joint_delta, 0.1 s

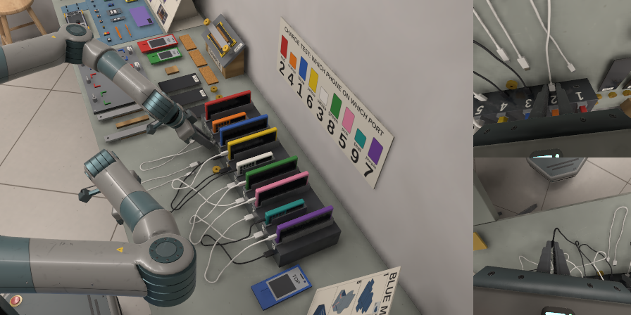R joints 87 29 -103 133 -114 90 -55, 475 -114 102, 25 -9 -97, 33 94 0, 7. L joints 75 34 -96 96 -137 66 -105, 745 172 38, 54 0 -84, 0 100 0, 20. Torso joints 742. Base. Camera 435 -800 1122, 26 60 -75, 92 -40 0

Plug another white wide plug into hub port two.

R500500500499500500499493 L501500500501502501499506 B500500500
